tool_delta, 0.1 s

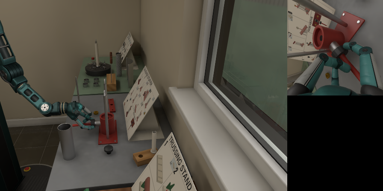R -260 687 1058, 76 63 14, -63 77 -4, 49, tips 0 29 107, 29 17 153, -30 17 153. Base. Camera 766, 0 45 89, 100 -1 0

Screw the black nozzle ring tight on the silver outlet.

R504500501500477529485t500500500i492496498m509495498 B500500500
